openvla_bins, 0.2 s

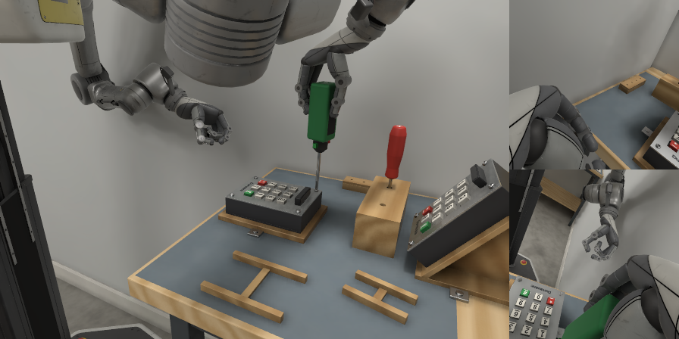R 123 -116 640, 0 93 37, -70 -26 66, 36, tips 14 23 134, 25 74 135, 6 75 135, -11 75 131. L -95 -65 851, 32 88 -35, -85 10 -51, 3, tips 17 -36 122, 18 -65 124, 7 -47 81, -11 -44 71. Base. Camera 1230, 1 -93 -36

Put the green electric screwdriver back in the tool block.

130 115 121 128 134 131 51 128 128 128 128 128 128 128 128 128 128 128 128 128 128 128 128 128 128 9 128 128 128 128 128 128 128 128 128 128 128 128 128 128 128
